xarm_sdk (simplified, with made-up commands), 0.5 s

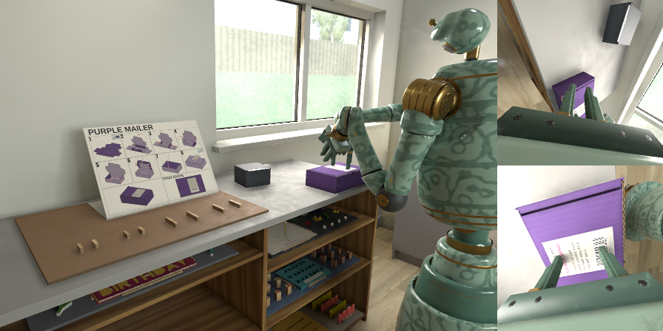R 559 -33 88, 2 0 -100, -100 -9 -2, 68. L 456 193 175, 64 -17 -75, 73 -19 66, 18. Base. Camera -396 1175 440, 79 -57 -23, -59 -81 1
right.set_servo_cartesian([558.9, -33.3, 88.5, -178.7, 0.1, -84.9])
right.set_gripper_position(527)
left.set_servo_cartesian([455.7, 193.1, 174.7, 138.9, 0.0, 75.1])
left.set_gripper_position(139)
base.move(0.0, 0.0, 0.0)

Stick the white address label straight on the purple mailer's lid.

right.set_servo_cartesian([559.1, -33.3, 77.3, -178.4, 0.0, -84.9])
right.set_gripper_position(528)
left.set_servo_cartesian([458.0, 198.6, 174.4, 139.8, -0.2, 75.1])
